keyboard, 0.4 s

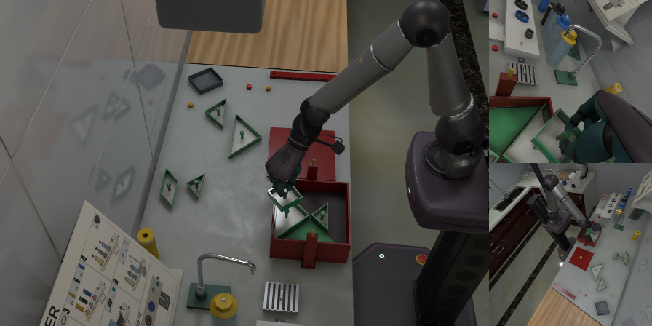R 103 1186 908, -1 100 0, -70 -1 -72, 3, tips 15 34 124, 16 59 125, 6 45 63, -10 43 56, -22 42 51. Base. Camera 1363, 0 76 65, 100 0 0

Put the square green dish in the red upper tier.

> d52 f25 w28 q5 x3
